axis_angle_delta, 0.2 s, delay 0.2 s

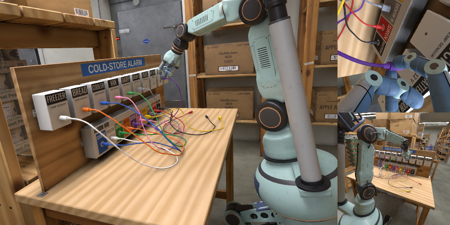R 494 -177 251, 57 -11 -82, 80 -14 58, 17, tips 0 28 101, 10 1 142, -11 2 143. Base. Camera 43 893 371, 37 -89 -26, -93 -36 -8

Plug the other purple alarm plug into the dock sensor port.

position: 1.5 1.6 -0.7; rotation: 0.03 0.00 1.00 10.6; gripper: 0.2; thumb: 0.0 0.0 0.0; index: -1.7 -0.2 -1.0; middle: 1.7 -0.4 -1.0
base: 0.0 0.0 0.0
